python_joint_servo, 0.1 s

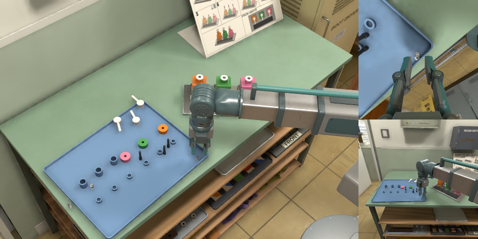R joints -39 89 78 77 0 -89 -95, 527 389 61, 0 0 -100, -71 -70 0, 24. Torso joints 612. Base. Camera -8 992 1184, 46 -44 -77, -68 -73 1
arm.servo_j([-0.685, 1.548, 0.078, 0.077, -0.002, -1.550, -1.665])
arm.gripper.move(0.024)
torso.move(0.612)
base.move(0.000, 0.000, 0.000)

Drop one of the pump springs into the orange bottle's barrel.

arm.servo_j([-0.691, 1.543, 0.079, 0.078, 0.003, -1.542, -1.660])
